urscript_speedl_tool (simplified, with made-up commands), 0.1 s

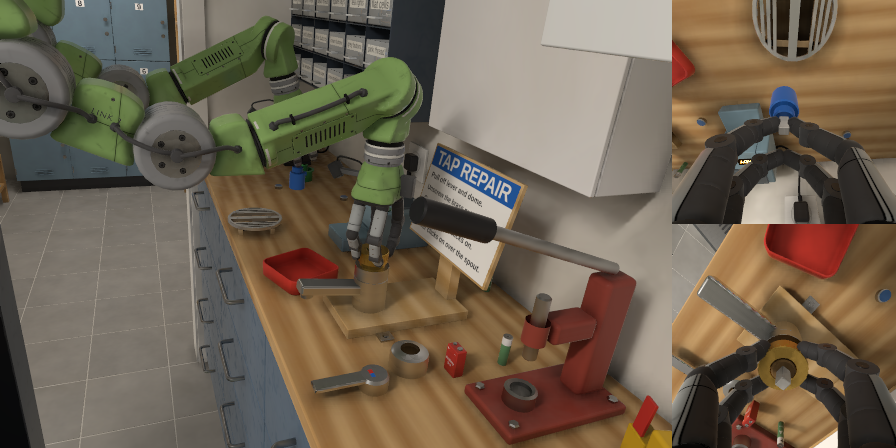R 84 358 748, 0 100 0, 46 0 89, 24, tips 21 -20 145, 18 20 145, -18 21 145, -18 -22 146. L -50 310 1104, 29 96 7, -22 0 97, 4, tips 18 9 146, 18 -10 147, -18 -5 145, -18 5 145. Base. Camera 477, 2 39 92, 100 -6 0

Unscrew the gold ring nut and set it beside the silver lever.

right: speedl(in_tool([0.003, 0.000, -0.007, 0.01, 0.02, -2.00]), a=5)
right: rq_move(236)
right: set_thumb([0.000, 0.000, 0.000])
right: set_index([0.005, 0.010, 0.010])
right: set_middle([0.005, 0.010, 0.005])
right: set_ring([0.000, 0.000, 0.000])
left: speedl(in_tool([0.000, 0.000, 0.000, 0.00, 0.00, 0.00]), a=5)
left: rq_move(255)
left: set_thumb([0.000, 0.000, 0.000])
left: set_index([0.000, 0.000, 0.000])
left: set_middle([0.000, 0.000, 0.000])
left: set_ring([0.000, 0.000, 0.000])
set_base([0.000, 0.000, 0.00])
